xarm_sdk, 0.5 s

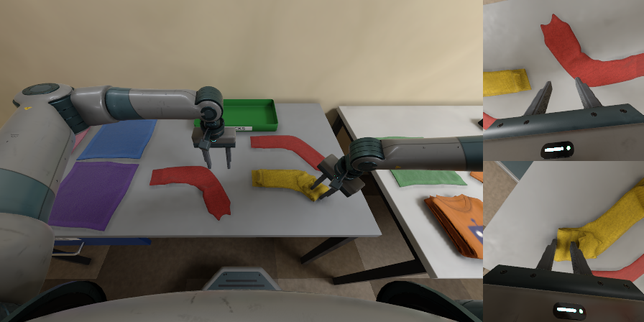R 452 -294 819, 12 9 -99, 80 57 16, 34. L 524 83 892, 0 0 -100, 0 100 0, 61. Base. Head 0 52. Camera 131 -1 1416, 62 0 -79, 0 -100 0
right.set_servo_cartesian([452.3, -294.5, 818.6, 171.1, -0.2, 125.6])
right.set_gripper_position(228)
left.set_servo_cartesian([524.3, 82.5, 892.4, 179.9, 0.2, -179.9])
left.set_gripper_position(402)
base.move(0.0, 0.0, 0.0)
head.move(0.0, 51.7)

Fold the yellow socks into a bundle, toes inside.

right.set_servo_cartesian([458.4, -290.4, 818.4, 166.7, -0.3, 125.6])
right.set_gripper_position(110)
left.set_servo_cartesian([524.4, 82.5, 892.3, 179.9, 0.2, -179.9])
base.move(0.0, 0.1, 0.0)
